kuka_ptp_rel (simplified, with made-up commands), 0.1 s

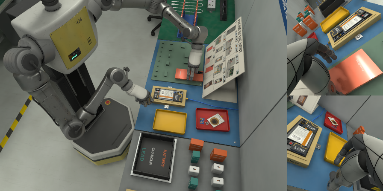R joints 20 12 -68 122 -17 -99 62, 441 42 875, 11 2 -99, 98 15 11, 9, tips 17 33 122, 18 69 123, 7 47 80, -11 43 71. L joints 18 62 -25 102 90 -63 -48, 553 379 850, 0 0 -100, -35 94 0, 87, tips 10 0 133, 25 -103 135, 7 -102 135, -11 -43 71. Torso joints 778. Base. Camera 821 -462 1860, -34 45 -82, 84 53 -6

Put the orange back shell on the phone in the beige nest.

R: GRIP(9.1)
L: PTP_REL {A1 -0.12, A2 -0.42, A3 -0.27, A4 -0.50, A5 -0.27, A6 0.27, A7 -0.44}
L: GRIP(87.0)
